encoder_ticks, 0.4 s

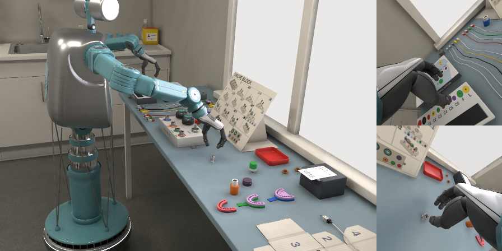R joints 95 88 -107 99 52 -47 63, 464 -562 81, 0 0 -100, 84 -55 0, 30, tips 15 24 124, 24 69 125, 6 69 125. L joints 46 73 -37 132 52 -78 52, 451 310 165, 0 0 -100, -100 0 0, 54, tips 15 -12 124, 24 -81 125, 6 -81 125. Torso joints 285. Base. Camera -185 -1861 716, 36 86 -36, 93 -37 3
3130,3055,830,3178,2637,1509,2770,30,15,24,124,24,69,125,6,69,125,2570,2874,1631,3552,2642,1165,2644,54,15,-12,124,24,-81,125,6,-81,125,285,0,0,2048

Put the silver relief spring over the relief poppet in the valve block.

3070,3016,801,3136,2576,1579,2850,30,15,24,124,24,69,125,6,69,125,2570,2875,1631,3552,2643,1166,2644,54,15,-12,124,24,-81,125,6,-81,125,285,0,0,2048
